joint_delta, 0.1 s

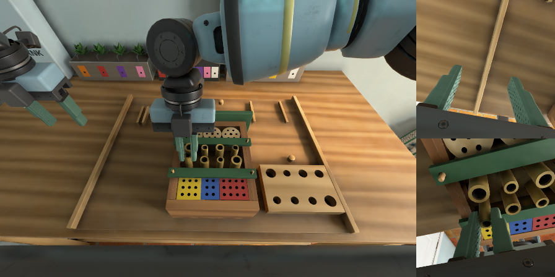R joints 139 5 -105 93 127 -80 80, 390 44 124, -29 0 -96, -1 -100 0, 15. L joints 145 63 -104 113 104 -93 49, 455 319 165, 1 -1 -100, -1 -100 1, 61. Torso joints 382. Base. Head 0 53. Camera 197 0 436, 60 0 -80, 0 -100 0

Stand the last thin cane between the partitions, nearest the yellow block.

R496496482505496521497486 L501500500500500500500500 B500500500
